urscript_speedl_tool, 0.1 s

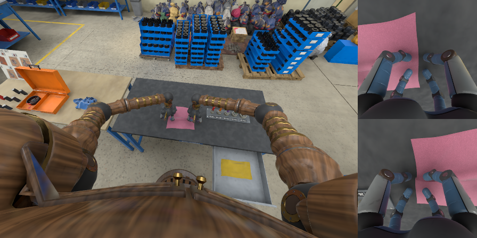R 144 924 550, 7 100 4, -55 0 84, 49, tips 0 -34 179, 34 0 178, 0 35 179, -34 0 179. L -91 924 573, -4 100 7, -84 0 -55, 50, tips 0 35 179, 34 0 178, 0 -34 179, -34 0 178. Base. Camera 1744, 0 86 50, 100 0 0

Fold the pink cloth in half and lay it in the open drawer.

speedl(in_tool([0.000, 0.000, 0.000, 0.00, 0.00, 0.00]), a=5) # right
rq_move(190) # right
set_thumb([0.000, 0.000, 0.000]) # right
set_index([0.000, 0.000, 0.000]) # right
set_middle([0.000, 0.000, 0.000]) # right
set_ring([0.000, 0.000, 0.000]) # right
speedl(in_tool([-0.007, -0.009, -0.002, 0.00, 0.00, 0.00]), a=5) # left
rq_move(190) # left
set_thumb([0.000, 0.000, 0.000]) # left
set_index([0.000, 0.000, 0.000]) # left
set_middle([0.000, 0.000, 0.000]) # left
set_ring([0.000, 0.000, 0.000]) # left
set_base([0.000, 0.000, 0.00])
